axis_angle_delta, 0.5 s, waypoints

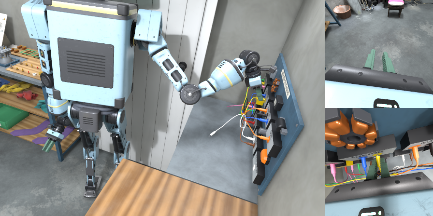R -77 -817 1063, -12 -52 -85, -98 22 1, 10. L -120 327 503, -80 25 -55, 42 89 -20, 22. Base. Camera -1047 -377 1598, 82 2 -58, 10 -99 11

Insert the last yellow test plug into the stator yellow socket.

right position: -0.3 -1.2 -0.1; rotation: 0.17 -0.98 0.04 0.1; gripper: 0.0
left position: 0.0 -0.1 0.1; rotation: 0.98 -0.19 -0.01 0.1
base: 0.0 0.0 0.0
